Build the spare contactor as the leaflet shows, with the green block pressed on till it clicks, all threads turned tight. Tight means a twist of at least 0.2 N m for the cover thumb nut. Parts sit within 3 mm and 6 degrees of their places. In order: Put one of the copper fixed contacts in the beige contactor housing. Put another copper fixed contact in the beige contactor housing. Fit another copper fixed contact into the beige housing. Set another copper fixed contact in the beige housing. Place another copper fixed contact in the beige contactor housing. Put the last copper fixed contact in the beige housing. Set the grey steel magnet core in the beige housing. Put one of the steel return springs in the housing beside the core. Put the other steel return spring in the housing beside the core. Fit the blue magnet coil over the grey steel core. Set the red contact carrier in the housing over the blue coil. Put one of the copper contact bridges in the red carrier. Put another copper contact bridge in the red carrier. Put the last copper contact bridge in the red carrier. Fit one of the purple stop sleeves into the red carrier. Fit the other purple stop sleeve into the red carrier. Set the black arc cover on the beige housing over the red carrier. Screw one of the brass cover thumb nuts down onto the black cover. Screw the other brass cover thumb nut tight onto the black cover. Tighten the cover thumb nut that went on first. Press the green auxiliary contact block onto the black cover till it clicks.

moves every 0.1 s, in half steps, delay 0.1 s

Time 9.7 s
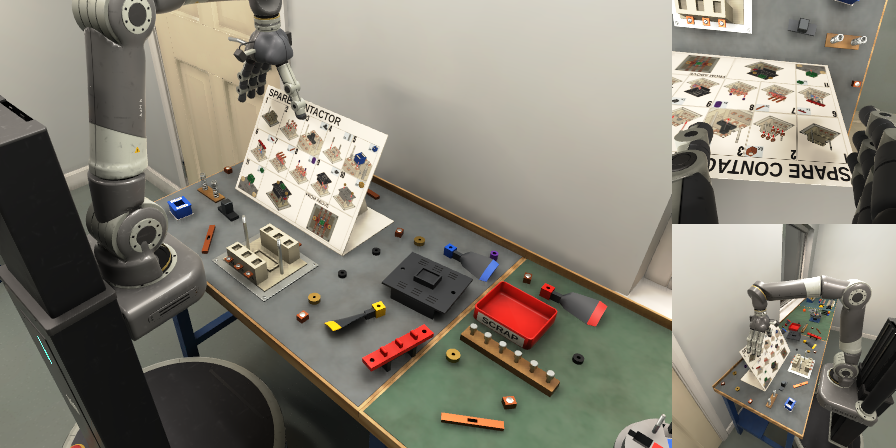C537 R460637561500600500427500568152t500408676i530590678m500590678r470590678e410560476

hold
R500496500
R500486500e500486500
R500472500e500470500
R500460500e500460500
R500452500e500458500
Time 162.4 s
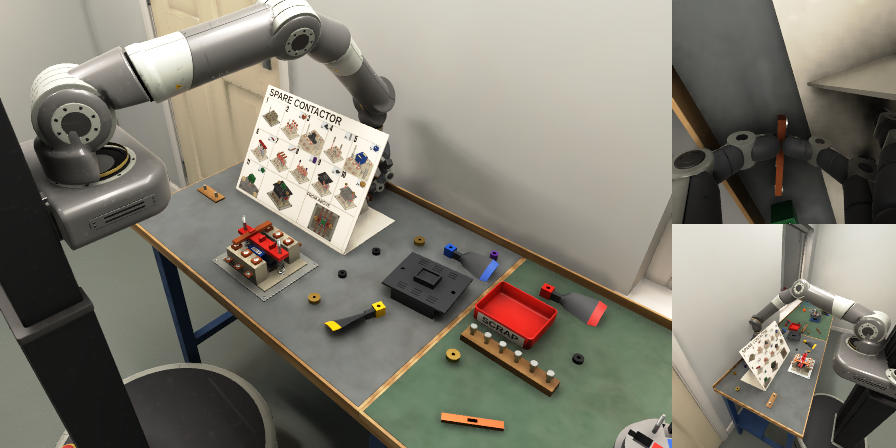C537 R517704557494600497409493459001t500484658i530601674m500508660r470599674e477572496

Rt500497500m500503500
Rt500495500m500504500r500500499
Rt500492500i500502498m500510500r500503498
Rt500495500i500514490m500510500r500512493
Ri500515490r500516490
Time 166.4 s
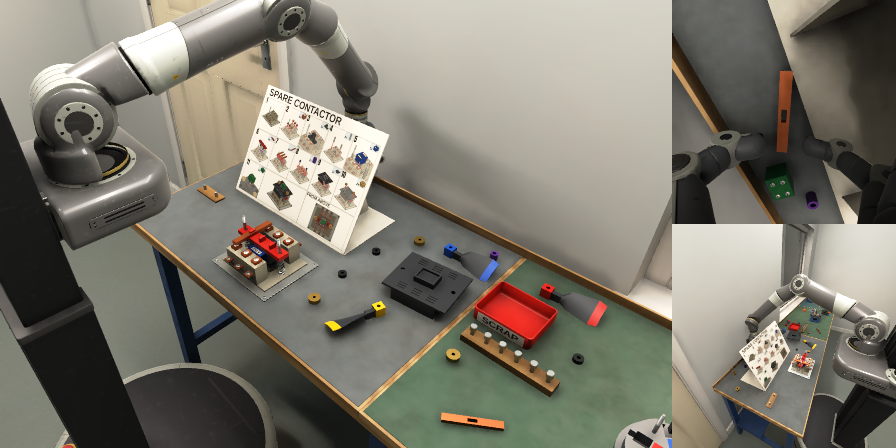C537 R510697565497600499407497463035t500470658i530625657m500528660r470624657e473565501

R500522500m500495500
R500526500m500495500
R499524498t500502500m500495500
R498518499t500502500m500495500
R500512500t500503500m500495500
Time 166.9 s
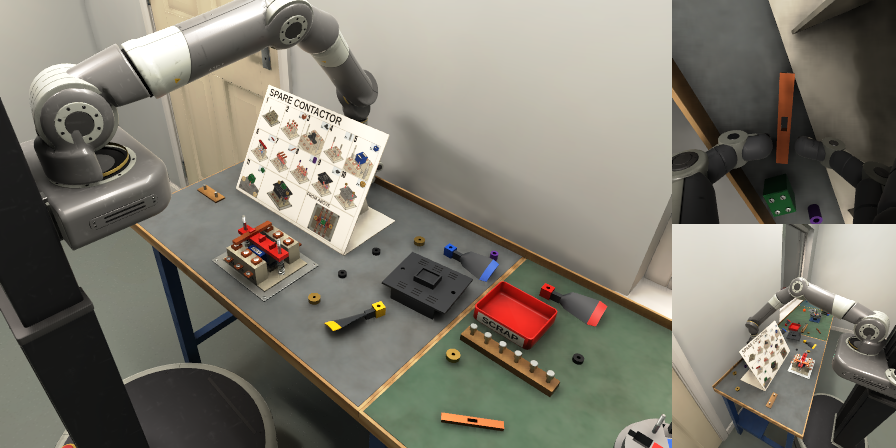C537 R510703565497600499407497463021t500476658i530625657m500520660r470624657e474569502

Rt500504500m500495500
Rt500504500m500495500
Rt500504500m500495500
Rt500504500m500495500
Rt500504500m500495500
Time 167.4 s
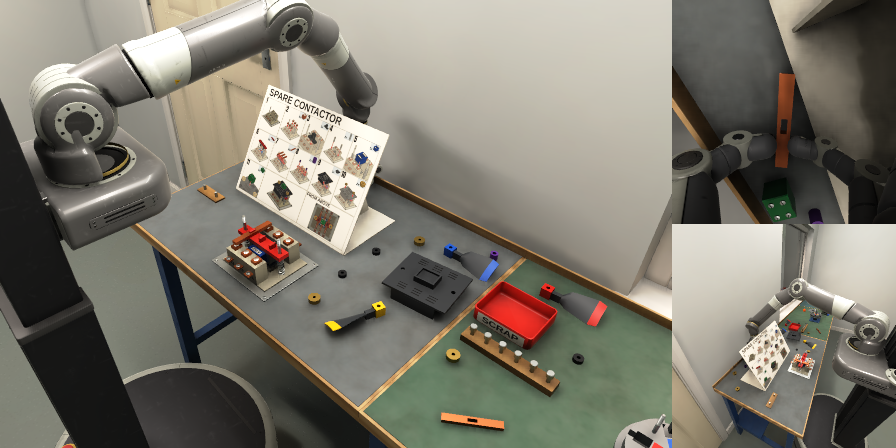C537 R510704565497600499407497463009t500481658i530625657m500513660r470624657e474570502

Rt500505499m500495500
Rt500502498i500498502m500495497r500498502
Rt500502497i500495504m500494496r500494505
Rt500505497i500494505m500491495r500493506
Rt500506497i500494505r500492506
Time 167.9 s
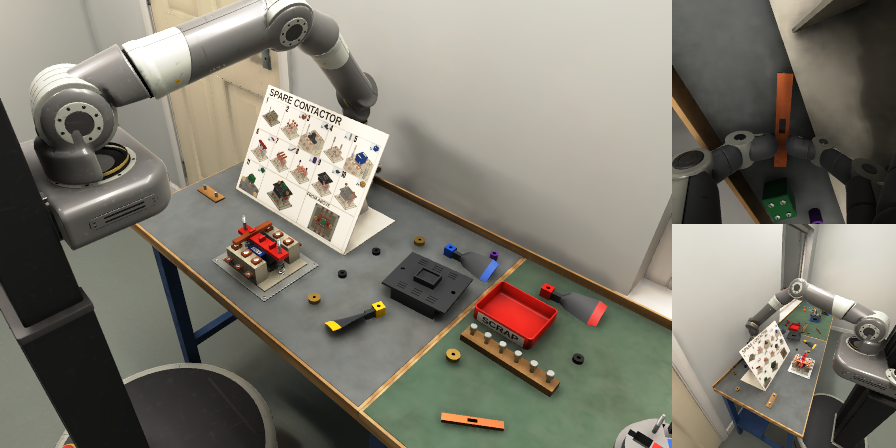C537 R510704565497600499407497463007t500482658i530621660m500512661r470621660e474570502

R500496500500502500500i500492506m500491495r500492506
R502478501500504500500t500507497i500492506m500490495r500492506
R506452507500508500500t500507496m500489494r500492505
R514422513499522498500t500508496i500494504m500488494r500493504
R522400519499536498500i500495503m500487493r500494503
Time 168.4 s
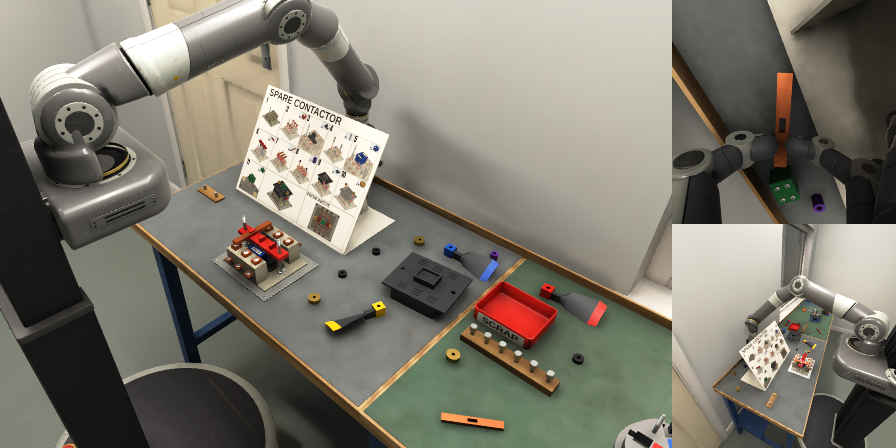C537 R511697566498600499405498468006t500482659i530612667m500512661r470609669e473566501

R524388520501544498500t500509495i500495503m500487492r500495503
R524388518501546498500i500495503m500486492r500495503
R521388515501546496500t500510494i500494503m500485491r500495503
R518390513499546496500i500494503r500495503
R510390507499546498500t500511494i500494503m500484490r500495502
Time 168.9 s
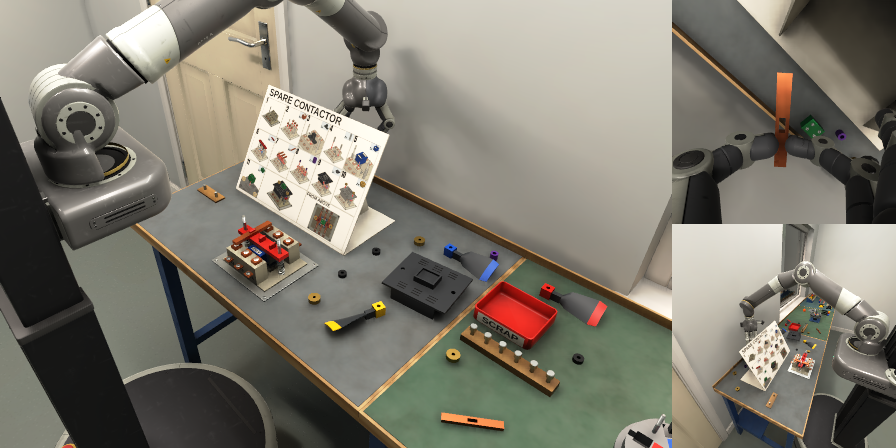C537 R518663571502600501401501515006t500482659i530602673m500511661r470600674e465548500

R506388500499548496500i500494503r500496502
R496386485499550496500
R481388468497548497500i500496502r500498501
R463406444498542499500
R444430427498532499500
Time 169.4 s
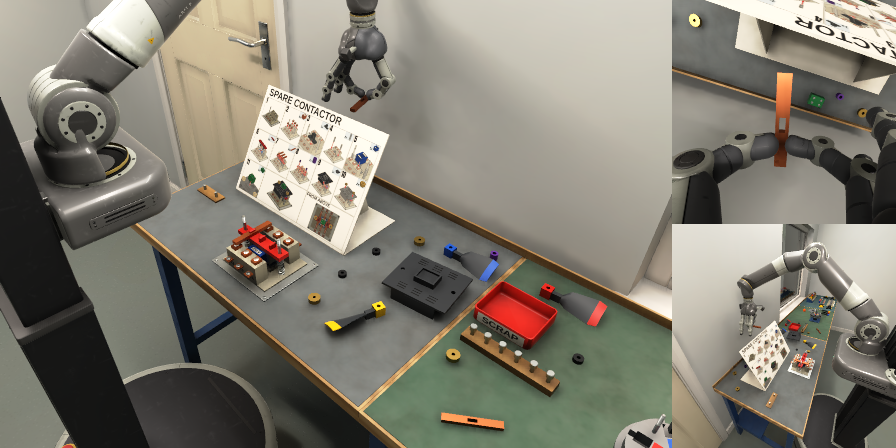C537 R514634565505600499418504557006t500482659i530596676m500511661r470596676e453528494

R433458411498524499500
R426478407498516501500
R423498405499508502500
R423512404499504502500
R423528404498504501500
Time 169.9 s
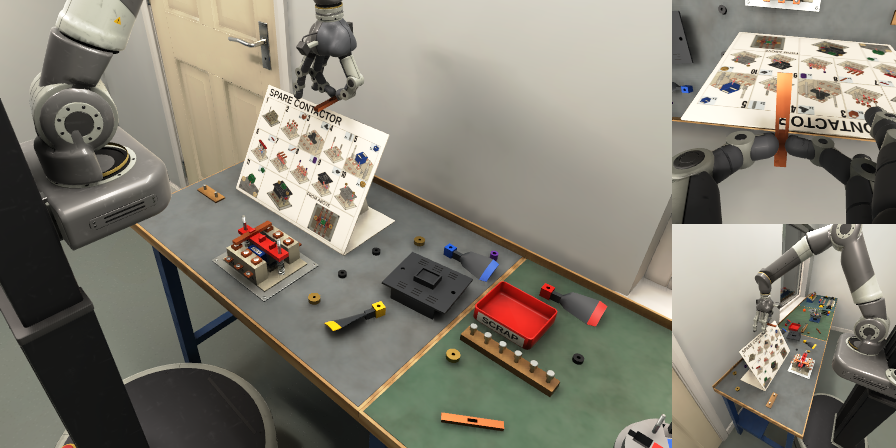C537 R496628542506600498427505568006t500482659i530595676m500511661r470596676e438510481

R423540405
R429554412
R437568416
R445582424499502502500
R452592433
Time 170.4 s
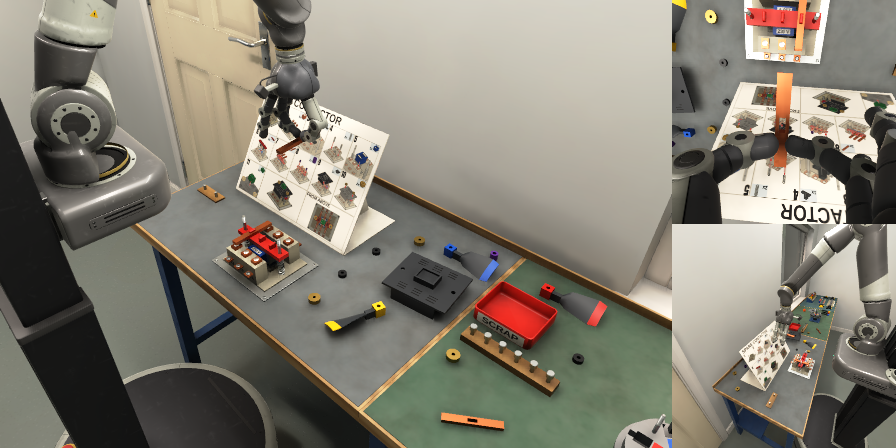C537 R477643517506600498428506569006t500482659i530595676m500511661r470596676e426502470

R452596435
R452592433498502501500
R450586433
R451580437
R460572449
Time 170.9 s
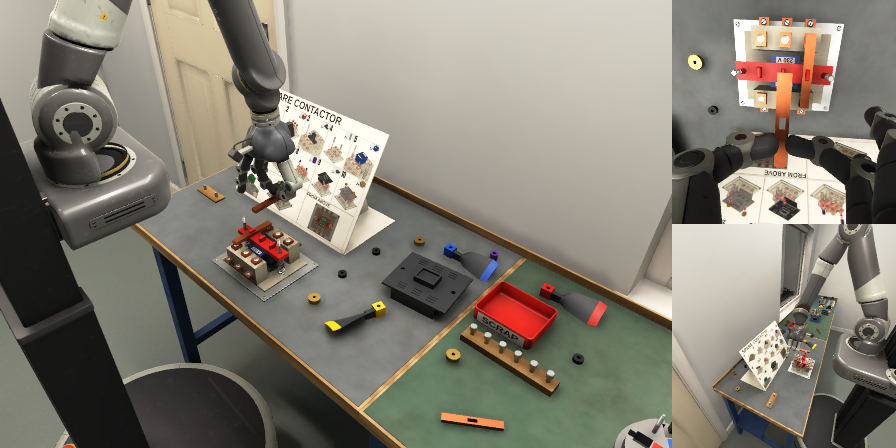C537 R462671497505600497429505571006t500482659i530595676m500511661r470596676e436508477

R473562464
R486548481
R496534493
R499518498
hold
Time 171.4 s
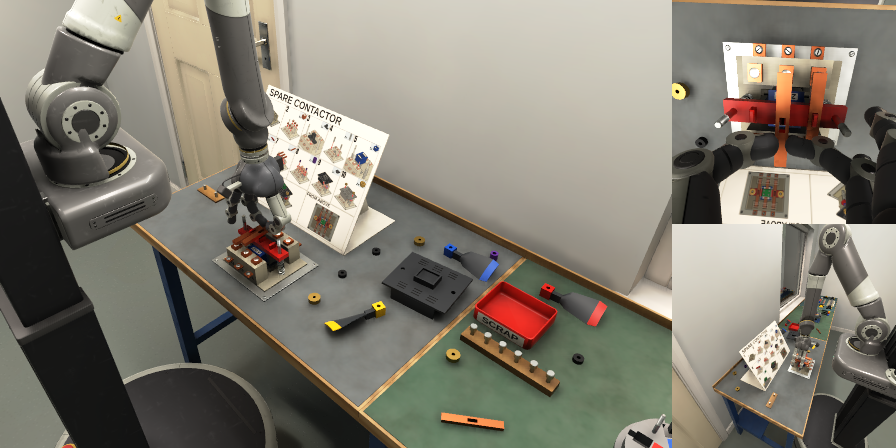C537 R459683492505600497429506571006t500482659i530595676m500511661r470596676e441515489

hold
hold
R501502502497500503500
R502504501493500506500
R502512501495500505500
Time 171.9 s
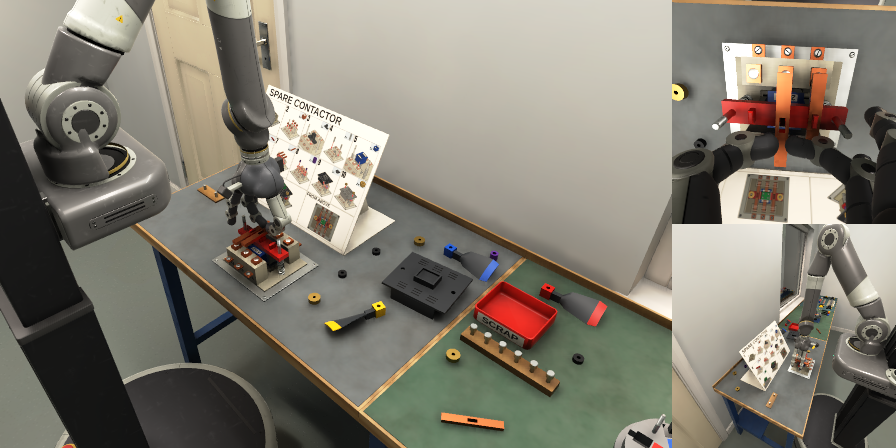C537 R459683492503600495429506570006t500482659i530595676m500511661r470596676e442516489

R502518499
R499512498
hold
hold
R500504500t500508495m500488493
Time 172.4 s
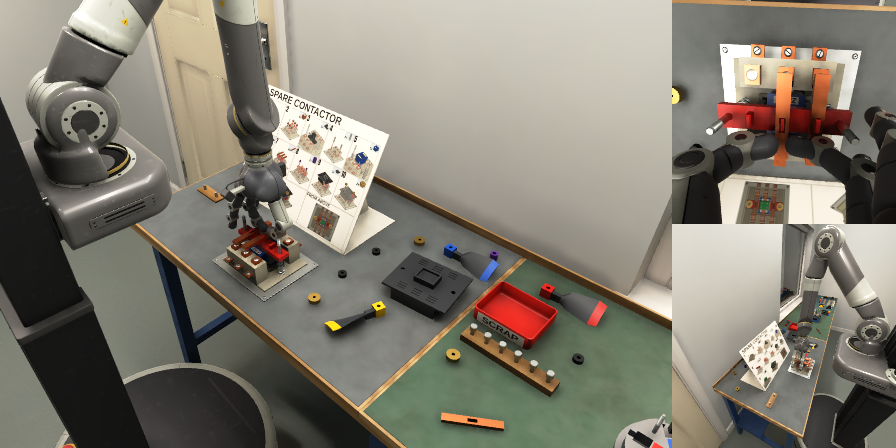C537 R459686492502600494429506570006t500482659i530595676m500511661r470596676e445519490

R501508502t500503499m500496498
R501508502t500499500m500501500
Rt500498500m500502500
Rt500496500m500504500
R500496500t500495500m500505500
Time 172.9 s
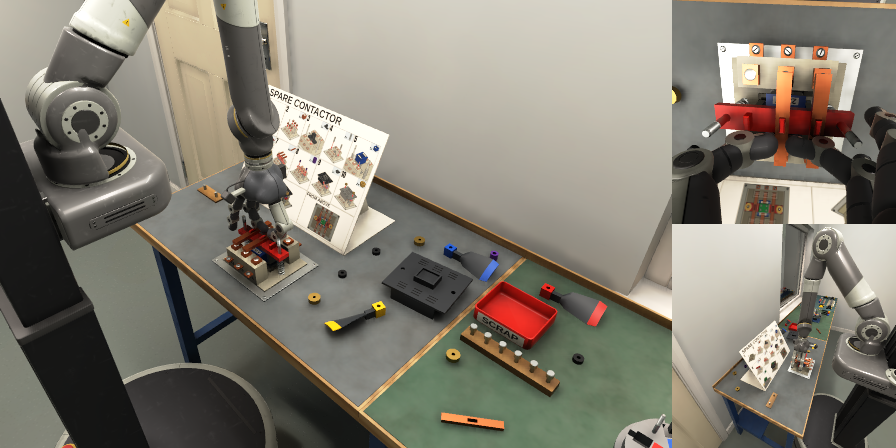C537 R459687492502600494429505570008t500481659i530595676m500512661r470596676e446520492

R501476498500502500500t500489500i500514492m500515500r500514493
R509452493500508500500t500489500i500517491m500516499r500517491
R531438477500534500500i500517490m500511499r500519488
R554438457500560500500t500496499i500516489r500514490
R570452439502574499500i500512490m500501500r500512491
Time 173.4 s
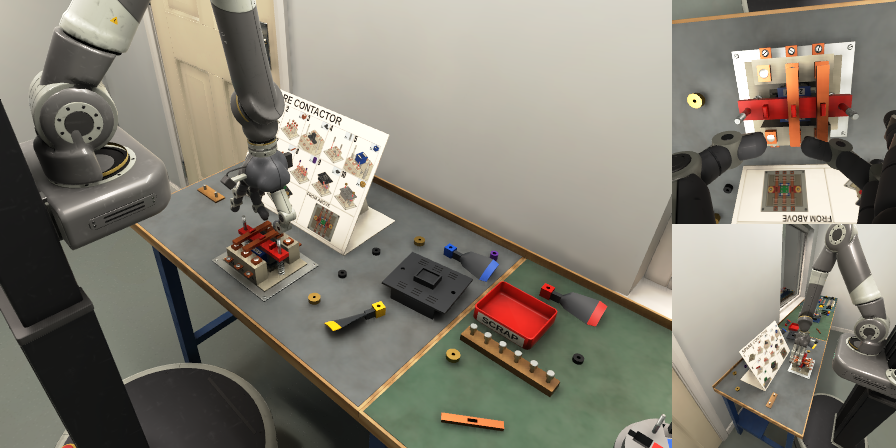C537 R464676489501600494443506582035t500470659i530613667m500528660r470614666e443513481

R575468429502580499500t500500499i500509493r500508493
R575480420501582502500e515500450
R573486415500582500500i500505496r500502498
R572492411500582500500
R572498411500582500500i500502498r500501499
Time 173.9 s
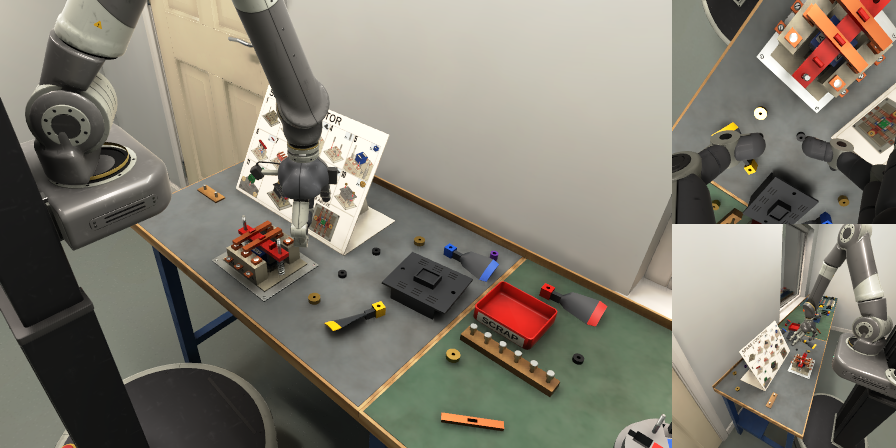C537 R486669465496600496525504597036t500469658i530624658m500529660r470624657e447511460

R572502411499582498500
R571502413498582499500
R570504416498582499500
R572506417499580498500
R572508417499580498500
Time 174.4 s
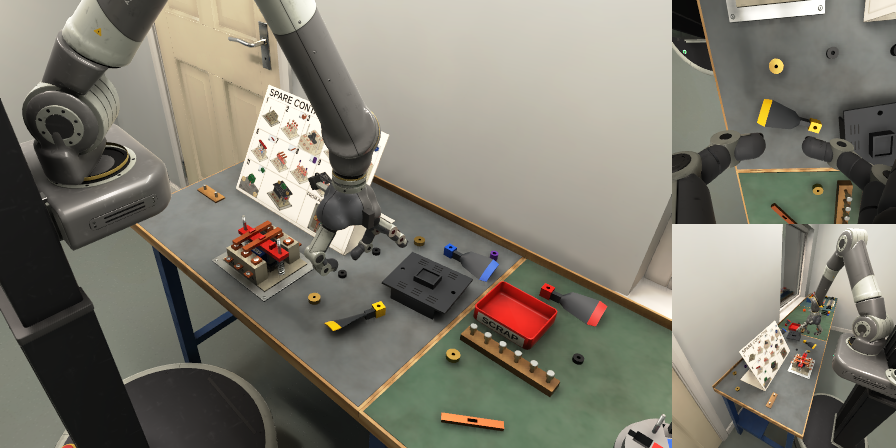C537 R506670441495600500587505549036t500469658i530624657m500529660r470624657e457518453

R572510417499582498500
R572512417499580498500
R572512417498580499500
R574516417498582499500
R578518415499582498500
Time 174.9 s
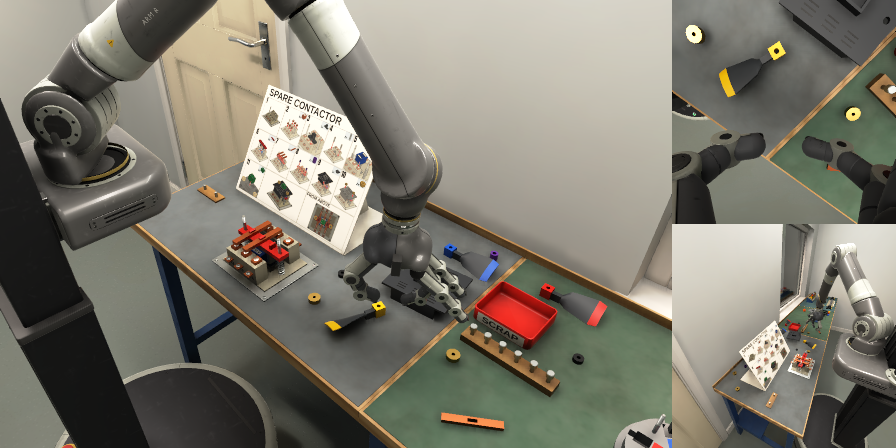C537 R525673421495600502598505479036t500469658i530625657m500529660r470624657e467529449

R578522415499580498500
R575526414498580499500
R573532419497580497500
R569536422497582497500
R565540428499582498500
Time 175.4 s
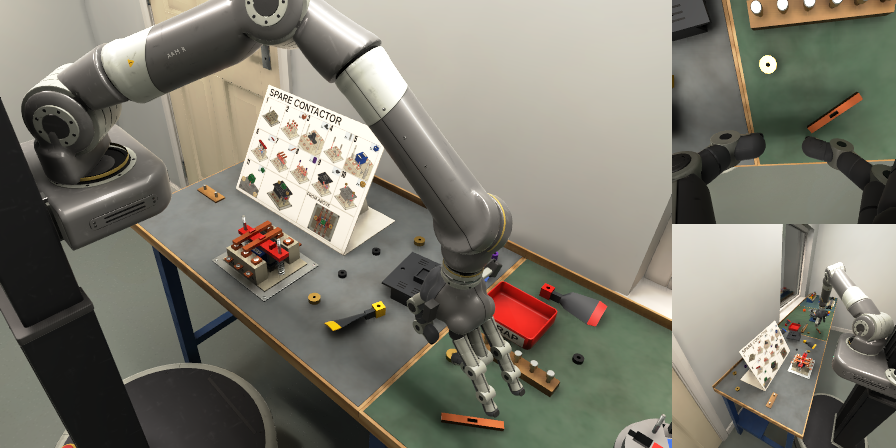C537 R546680397498600504554504416036t500469658i530625657m500529660r470624657e481551443

R560546435499580498500
R551550444498574499500
R540552457497564497500
R523546473499542496500
R511538487499518498500
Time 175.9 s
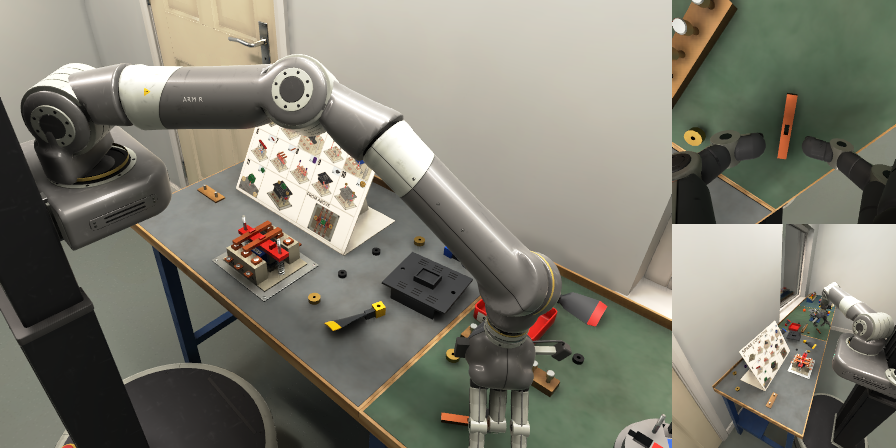C537 R560693382500600504488504401036t500469658i530625657m500529660r470624657e488579433

R505520495499506498500
hold
hold
R498500501
R500502500t500504500m500496500
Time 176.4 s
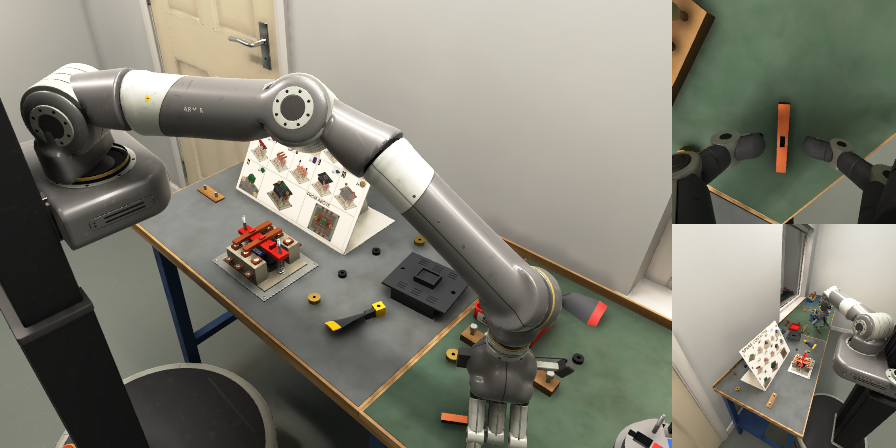C537 R561697381501600504483504402036t500469658i530625657m500529660r470624657e488585430

R501512502t500505500m500495500
R498524501m500495500
R498528501t500503500m500495500
R500526500t500503500m500495500
R500518500t500503500m500495500
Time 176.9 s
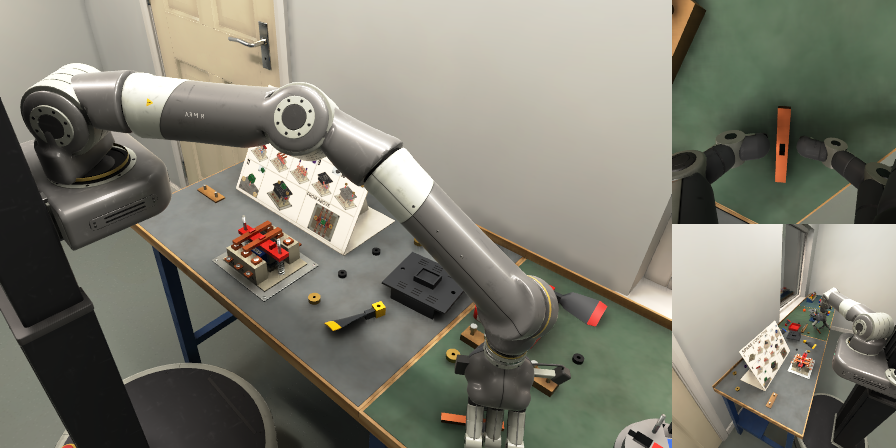C537 R561702381501600504483504402025t500474658i530625657m500522660r470624657e488588430

R500512500t500503500m500495500
Rt500504499m500495500
Rt500504499m500495500
Rt500504500m500495500
Rt500504500m500495500
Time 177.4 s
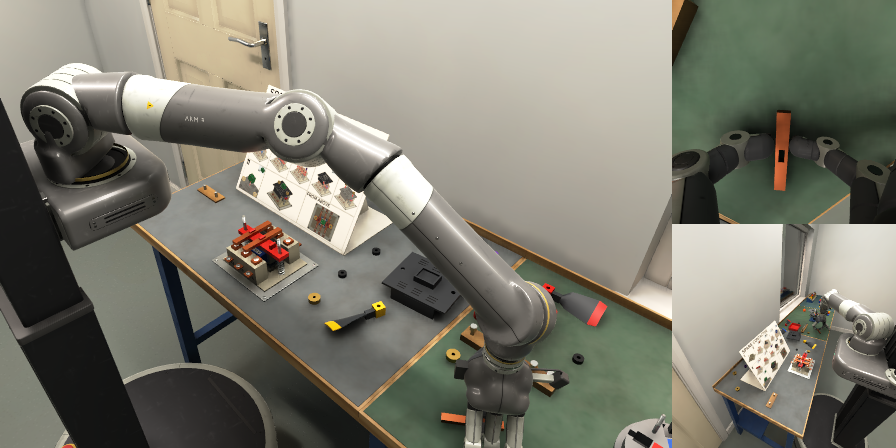C537 R561704381501600504483504402013t500479658i530625657m500515660r470624657e488590429

Rt500504500m500495500
Rt500505500m500495500
Rt500501500m500498500
Rt500503498i500498502m500495497r500498502
Rt500506496i500493506m500490493r500495504
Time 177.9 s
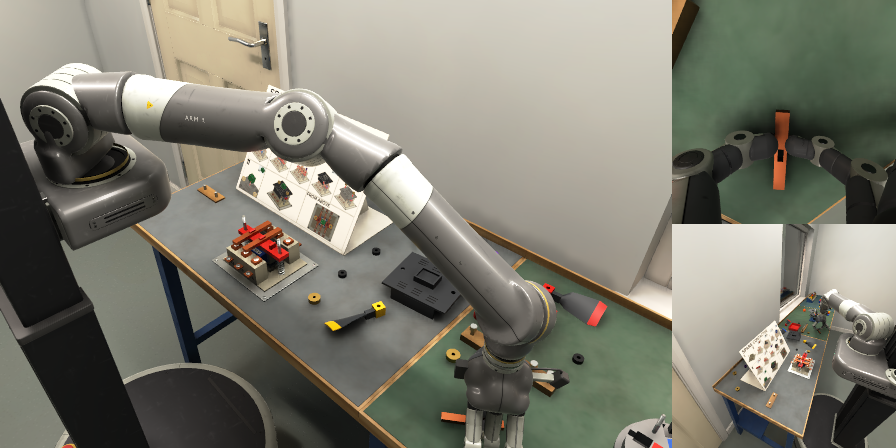C537 R561704381501600504483504402006t500482659i530625657m500511661r470624657e488590429

Rt500509494m500486490r500493506
R498498501i500492506m500486491r500492506
R495482504500498500500t500510494i500492506m500484491r500492506
R491462511500494500500i500492506r500492506
R473450530500490500500i500492505r500492505
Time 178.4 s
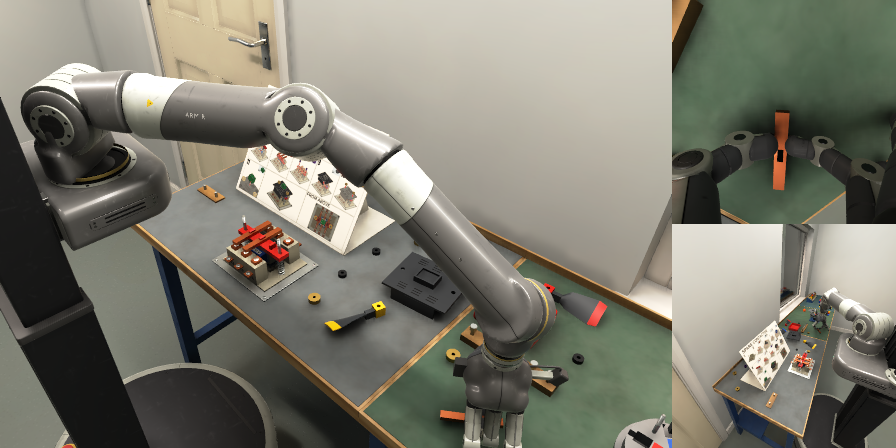C537 R560700382501600504485504401006t500482659i530613667m500511661r470613666e488585431

R454450551500484500500i500492505r500492505
R440454567502480499500i500492505r500492505
R430460576502478501500i500492505r500492505
R425466582503478503500r500492504
R421470589503476503500r500491504
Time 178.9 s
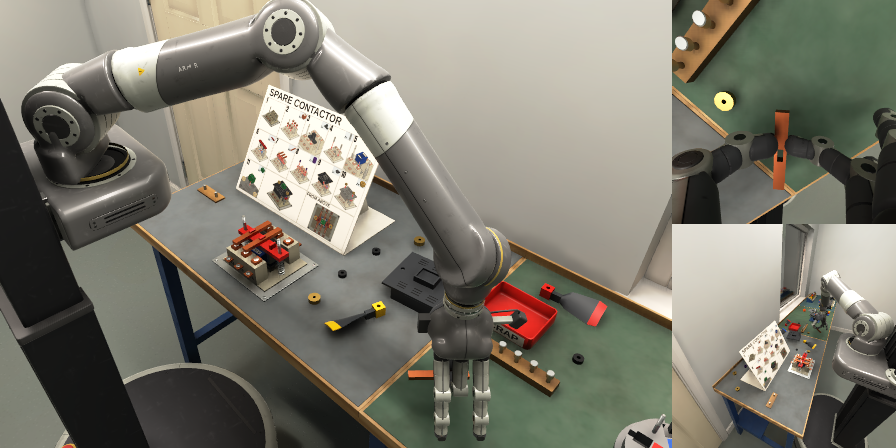C537 R545689398501600505501505400006t500482659i530602674m500511661r470602673e485562443

R418472590501476502500
R416472593501478502500
R416474593503478503500
R418476592503478503500
R418476590503478503500
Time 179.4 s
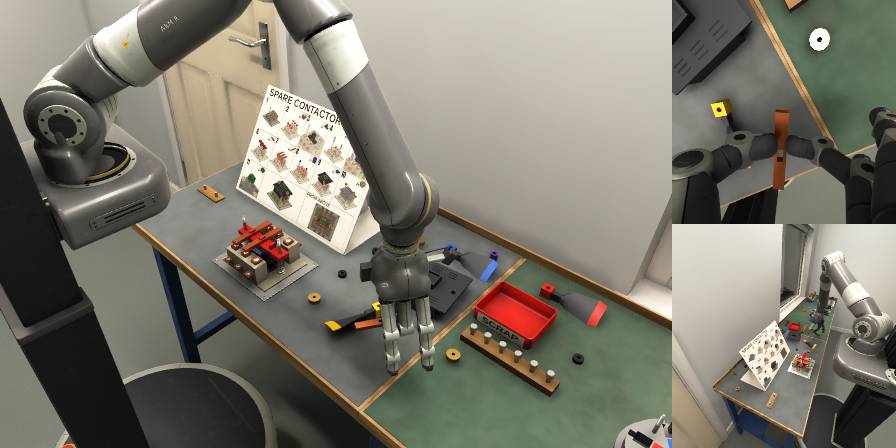C537 R520681426500600506525506403006t500482659i530600675m500511661r470595676e472535458

R416476593503478503500
R416476593503478503500
R418476590501478504500
R418476592501478504500
R418476592503478503500
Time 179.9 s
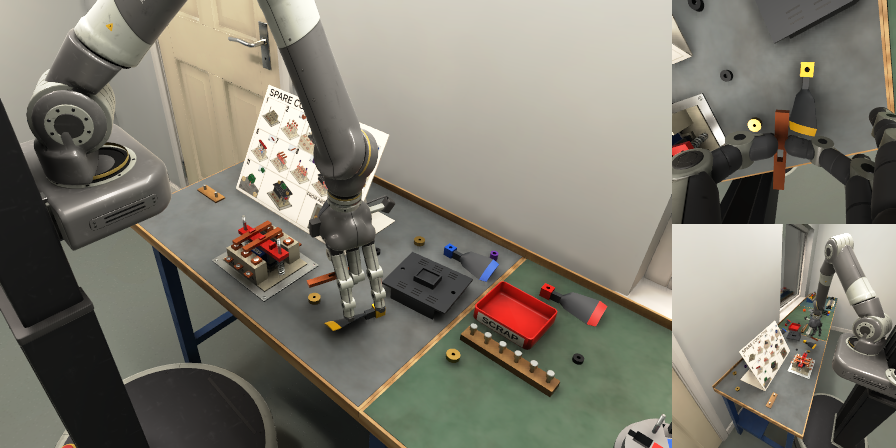C537 R499675448497600507543508410006t500482659i530600675m500511661r470595676e459522466

R418478590503478503500
R418482590503478503500
R420490591503476503500
R421502589503474503500
R432522575501476504500
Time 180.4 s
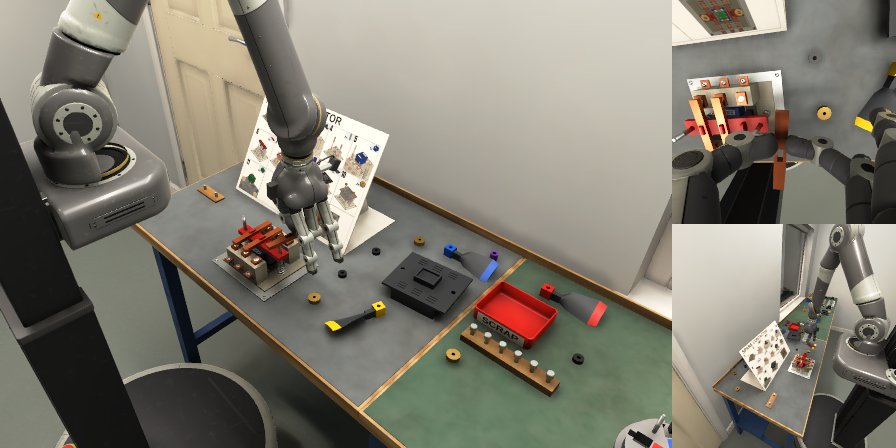C537 R476671474494599508562510422006t500482659i530600675m500511661r470595676e444511474

R449540556501482502500
R470548533502488501500
R489542513
R501528502
hold
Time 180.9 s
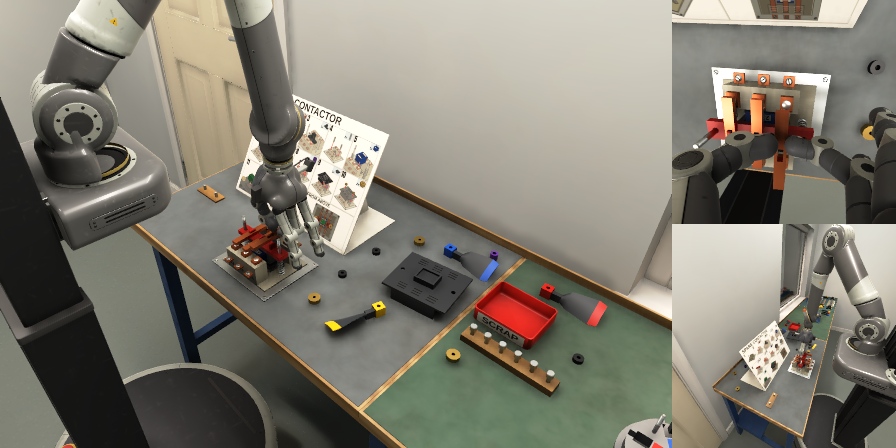C537 R466682484492599508571511430006t500482659i530600675m500511661r470595676e448516479

hold
R499498498
hold
R500502500
R501506502498500499500
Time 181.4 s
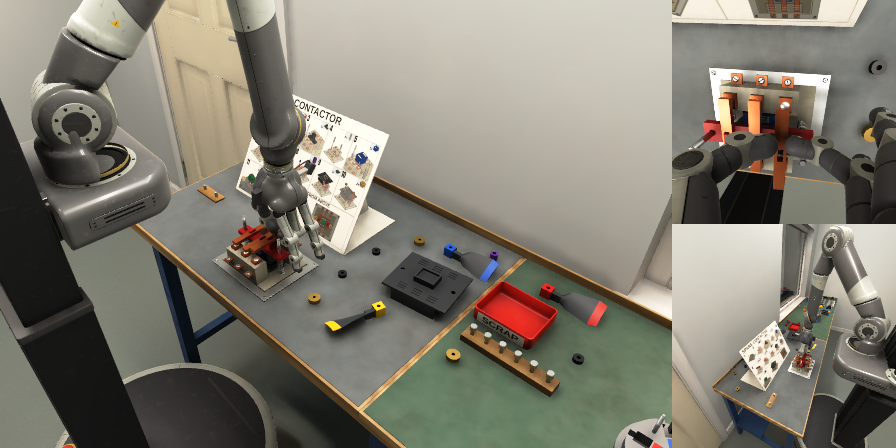C537 R466682484492599508570512430006t500482659i530600675m500511661r470595676e450517478

R501510502
R500516500
R499516498
R499508498
R500502500
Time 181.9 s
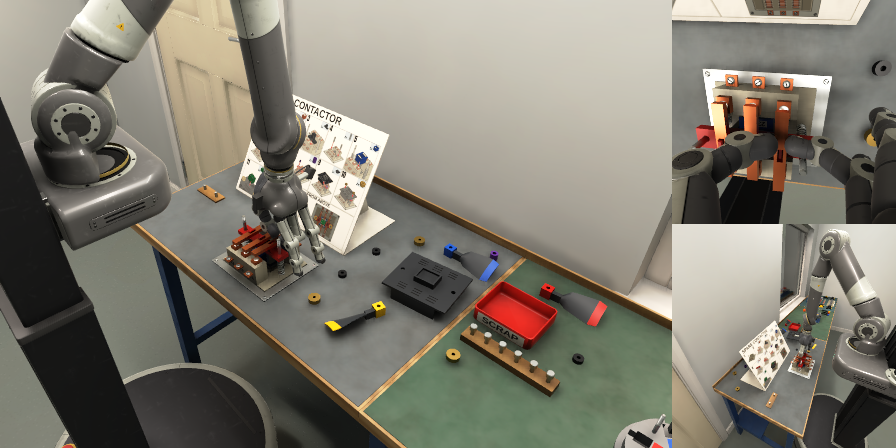C537 R466686484492599507571510430006t500482659i530600675m500511661r470595676e453520478

hold
hold
R500504500t500505497m500492496
R500508500t500501500m500499500
R500508500t500498500m500501500
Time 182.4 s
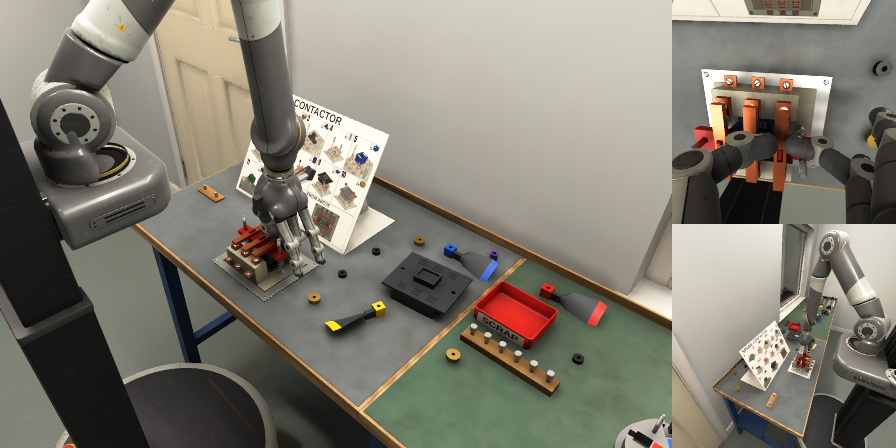C537 R466686485493599507571510430006t500482659i530600675m500511661r470595676e454520478

Rt500497500m500503500
Rt500495500m500505500
R500498500t500490500i500511493m500513500r500513494
R500482500t500486500i500518488m500517499r500517491
R502464506t500490500i500519487r500520488
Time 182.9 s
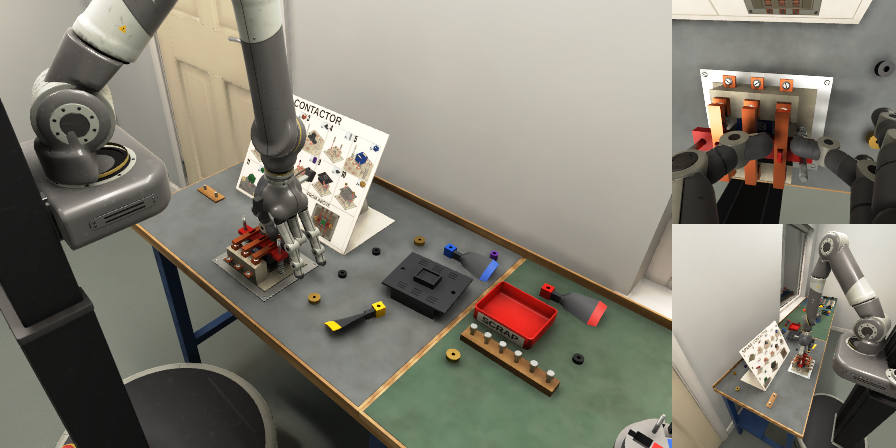C537 R466687484492599507571510430022t500475659i530605672m500519661r470602673e455521477

R506452527i500514489r500516489
R513444554i500509493r500513491
R521436581498498499500t500500499r500508493e425468542
R524430597i500503498e426472533
R526430599498498499500r500503498e431480534
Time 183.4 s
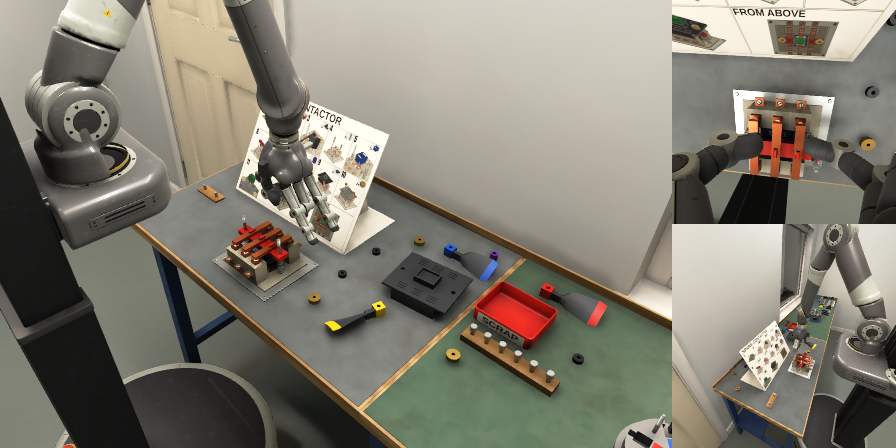C537 R470671499493600507571509430040t500467658i530624658m500530660r470622660e438512486

R528430600497498497500e438486532
R529428602497498497500r500504496e449490525
R530426599498498499500
R534426596498498499500
R538428597
